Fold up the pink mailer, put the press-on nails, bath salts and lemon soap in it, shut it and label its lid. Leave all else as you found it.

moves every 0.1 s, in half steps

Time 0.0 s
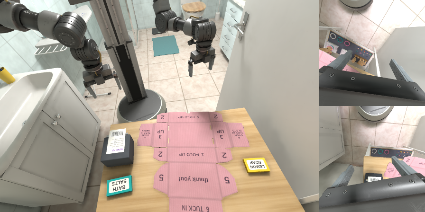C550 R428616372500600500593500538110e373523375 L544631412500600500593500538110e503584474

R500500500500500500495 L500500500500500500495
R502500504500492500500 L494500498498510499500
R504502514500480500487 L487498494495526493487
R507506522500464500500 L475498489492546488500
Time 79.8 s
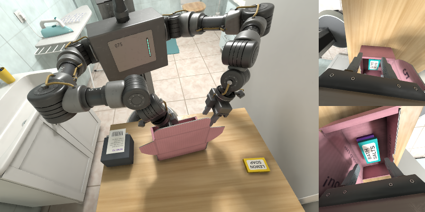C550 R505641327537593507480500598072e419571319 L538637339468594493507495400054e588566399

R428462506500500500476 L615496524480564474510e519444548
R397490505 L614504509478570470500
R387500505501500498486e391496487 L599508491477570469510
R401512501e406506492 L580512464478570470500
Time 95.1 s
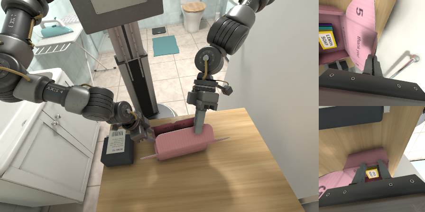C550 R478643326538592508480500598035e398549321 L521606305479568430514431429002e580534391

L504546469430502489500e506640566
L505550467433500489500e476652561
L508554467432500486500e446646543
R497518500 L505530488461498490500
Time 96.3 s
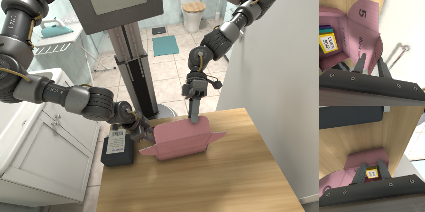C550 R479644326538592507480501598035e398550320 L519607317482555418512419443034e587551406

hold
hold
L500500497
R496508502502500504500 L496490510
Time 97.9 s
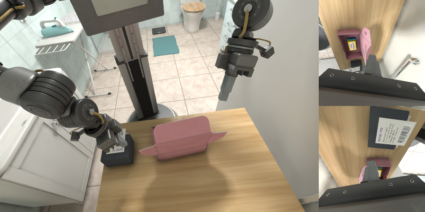C550 R457622307525597506460505591000e385528315 L539585320476588459501458409000e589511398

R549498450496492505500 L581508475558512498500e413438414
R534506464497494503500 L563524483548510497500e402476412
R524500476 L540542487531506498500
R511500491 L522570493514504499500
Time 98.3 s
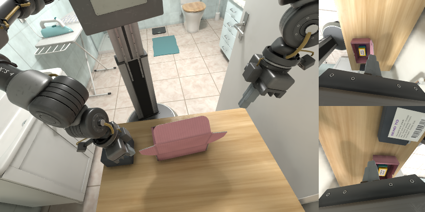C550 R465621299524597505455506589000e397527315 L553588316475596492495491401000e572504382

L510594501
L504596501501500498500
L499594502
L497592500
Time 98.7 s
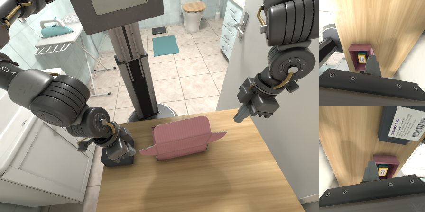C550 R466621299523597505456506589000e397527315 L554609316475597495494493400000e568517378

L498582499
L500574500
L501544498
L500518500
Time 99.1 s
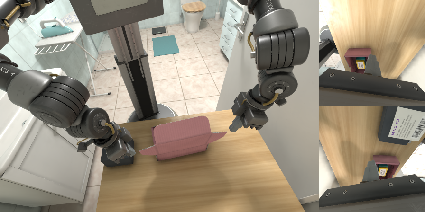C550 R466622298523597505456506589000e397527315 L554621315475597495494493400000e565527377

hold
hold
hold
hold
hold
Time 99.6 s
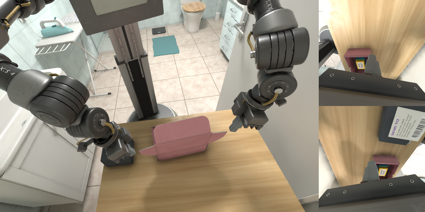C550 R465621298523597505456506589000e397527315 L554621316475597495494493400000e565527377

R499498502 L500498503
hold
hold
hold
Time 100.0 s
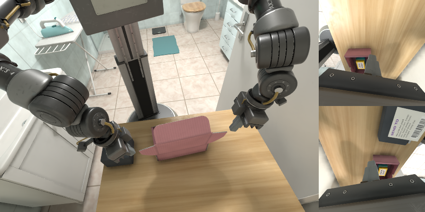C550 R465621299523597505456506589000e397527315 L554621316475597495494493400000e565527377

R514500499498502499500 L486500488500504500500
R527500500498504499500 L476500479500506500500
R525498511 L474500493
R512496526 L480500517
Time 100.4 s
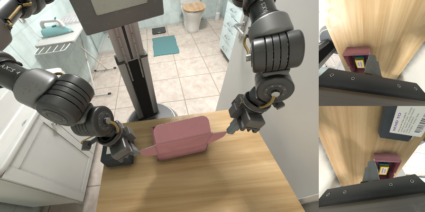C550 R469621299524597504457507590000e400527315 L551621314475597496491493401000e561527375

R507496541 L482498535
R512496550500500497500 L473496540
R524496555 L460496542
R535500554 L449500540e531492522
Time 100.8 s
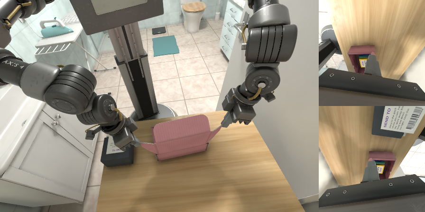C550 R469620306524597503458507590000e398528315 L548620320476597495492493401000e570525380

R546502551 L438504531
R550506543 L436506521
R555506532 L437504508
R548504518 L448504499
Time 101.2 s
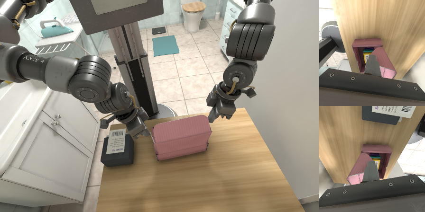C550 R479621316525597504458507590000e406530316 L535621326475597495492493401000e571525381

R510500501500500500500 L491500498
R462498486e466488494 L541498499
R434496469 L571498495
R437496463500500500515 L570498487500500500515
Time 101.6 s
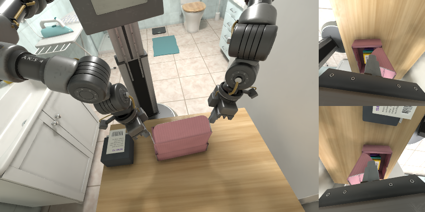C550 R476621314524597503458507590000e403528315 L539621325475597495492493401000e572525382

R462498464502500501500 L548498478501500498500
R491500465503500503534 L522498472504500498534
R513500467505500507500 L501500466505500497500
R519500466505500507526 L495500463507500495526
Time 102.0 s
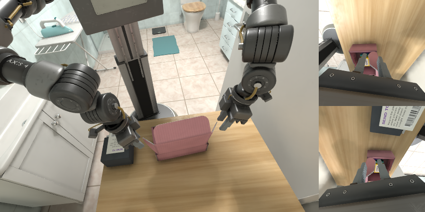C550 R471620308523597505458506590032e401528315 L546620321476597497492495400032e567525378

R519498469505500507500 L493500465507500495500
R515498473503500505500 L494498468507500495500
R509498484 L493498481
R504500495502500501500
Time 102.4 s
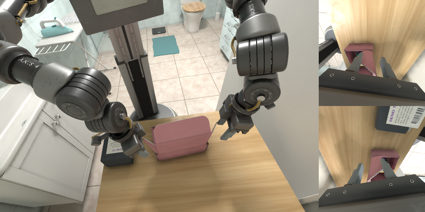C550 R475620302519598508457501590051e409527316 L544620314478598502491500400051e554527371

L502500501
hold
hold
R513500498 L488498492
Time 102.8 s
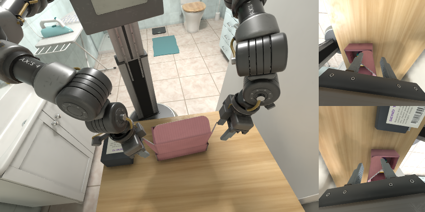C550 R475620302519598509457500590051e410527316 L544620314479598502491500400051e554527371

R524498500500502500497 L474498488500502500497
R532498515 L463500500
R529500531 L461502517
R534502537 L459500523500500500497
